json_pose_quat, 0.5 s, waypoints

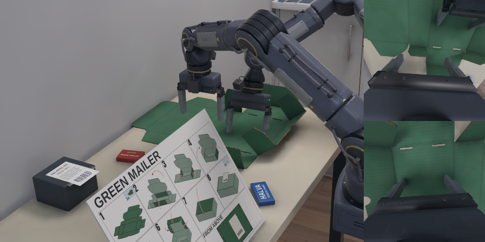R 515 -19 17, -4 35 -94, 99 11 0, 103. L 599 85 108, 0 0 -100, -99 -11 0, 110. Base. Camera -305 1340 832, 55 -71 -44, -81 -59 -6
{"right": {"position": [0.515, -0.019, 0.017], "rotation": [0.132, -0.658, -0.732, -0.119], "gripper": 0.103}, "left": {"position": [0.599, 0.085, 0.108], "rotation": [0.001, 0.744, -0.668, -0.002], "gripper": 0.110}, "base": [0.000, 0.000, 0.000]}

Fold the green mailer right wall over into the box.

{"right": {"position": [0.514, -0.020, 0.004], "rotation": [0.132, -0.659, -0.731, -0.117], "gripper": 0.104}, "left": {"position": [0.604, 0.085, 0.092], "rotation": [-0.002, 0.744, -0.668, 0.000]}}
